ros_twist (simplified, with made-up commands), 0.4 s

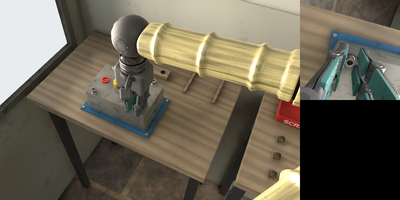R 575 -165 106, 0 0 -100, 30 95 0, 18. Camera 116 -295 707, 62 12 -77, 20 -98 0

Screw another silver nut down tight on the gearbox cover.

twist: {linear: {x: 0.000, y: 0.000, z: 0.000}, angular: {x: 0.00, y: 0.00, z: 1.84}}
gripper: {position: 0.000}
